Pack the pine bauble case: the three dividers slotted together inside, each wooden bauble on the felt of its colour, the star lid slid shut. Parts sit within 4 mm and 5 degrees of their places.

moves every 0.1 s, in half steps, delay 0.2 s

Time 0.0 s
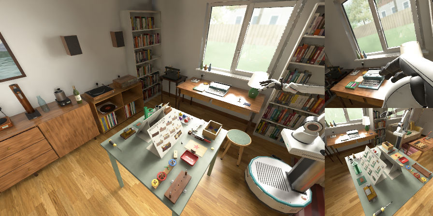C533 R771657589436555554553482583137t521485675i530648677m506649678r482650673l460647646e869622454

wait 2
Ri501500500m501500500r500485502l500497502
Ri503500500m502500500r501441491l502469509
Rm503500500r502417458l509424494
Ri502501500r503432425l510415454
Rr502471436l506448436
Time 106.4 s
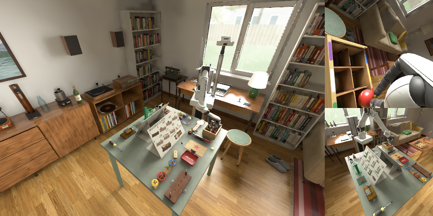C533 R633738505506592461600495503000t521551677i523581678m509562598r486558587l470557578e617617605

R499524503
R499518503
R499512503
R499510503
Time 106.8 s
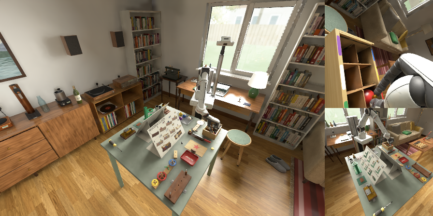C533 R633745505506592460600495503000t521551677i523581678m509562598r486558587l470557578e616620602

hold
hold
hold
hold
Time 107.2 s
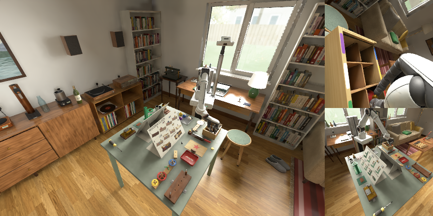C533 R633746505506592460600495503000t521551677i523581678m509562598r486558587l470557578e616620601

hold
hold
Rt500502500i500499500
Rt499500500i500499500
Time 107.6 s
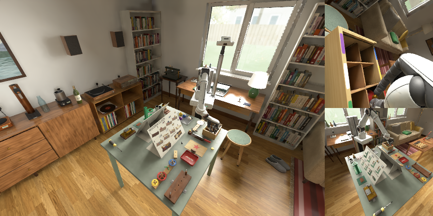C533 R633746505506592460600495503000t521551677i523581678m509562598r486558587l470557578e616620601

Rt500499500i500501500
Rt500498500i500502500
hold
hold
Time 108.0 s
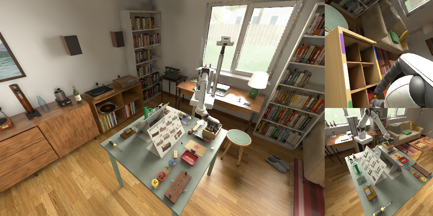C533 R633746505506592460600495503002t521550677i523582678m509562598r486558587l470557578e616620601

Rm500500502r500500502l500499502
Rm500500503r500500503l500499503
R498492501m500499505r500498504l501498504
R497482502i500501500m500499505r500500503l500500502
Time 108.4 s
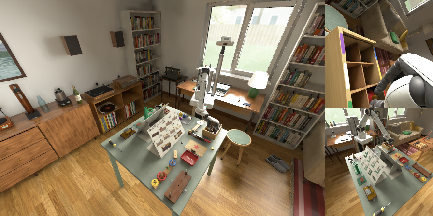C533 R633746505506592460600495503003t521549677i523584678m509562600r486558588l469556580e616620601

R496468500m500500503r500500503l500500503
R495458503m500501502r499500503
R485458510l501500502
R472462523m500500501r500500501
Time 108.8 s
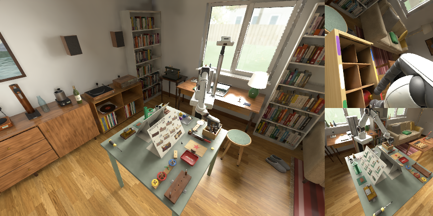C533 R632739505506591460600495503003t521549677i523584678m509562605r486557593l469556584e616618604

R457470537501500502500
R448474548500502504500
R441480560502502506500
R434482571501502509500
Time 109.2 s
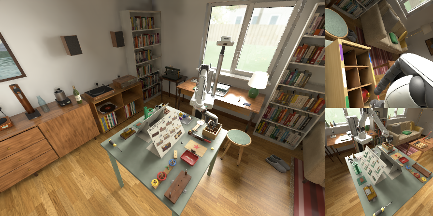C533 R623733512504592460600496503003t521549677i523584678m509562605r486557594l470556584e615613611

R430484576502504511500
R432488579504504514500
R432492582507504515500
R432492582508504512500
